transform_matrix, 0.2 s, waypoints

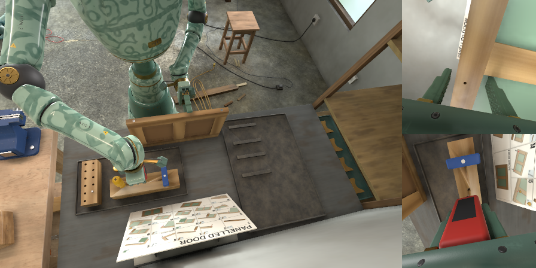R 518 -317 241, -1 2 -100, 91 -41 -2, 42. L 423 -36 229, 91 -42 -4, -4 2 -100, 58. Base. Camera 743 -330 961, -27 34 -90, 62 78 11
right matrix: 0.410 0.912 -0.008 0.518 0.912 -0.410 0.018 -0.317 0.013 -0.015 -1.000 0.241; gripper: 0.042
left matrix: -0.422 -0.037 0.906 0.423 -0.907 0.019 -0.421 -0.036 -0.002 -0.999 -0.042 0.229; gripper: 0.058
base: 0.000 0.000 0.000

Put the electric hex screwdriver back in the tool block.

right matrix: 0.413 0.911 -0.008 0.517 0.911 -0.413 0.017 -0.316 0.012 -0.014 -1.000 0.242; gripper: 0.033
left matrix: -0.422 -0.036 0.906 0.423 -0.907 0.019 -0.421 -0.036 -0.002 -0.999 -0.041 0.229
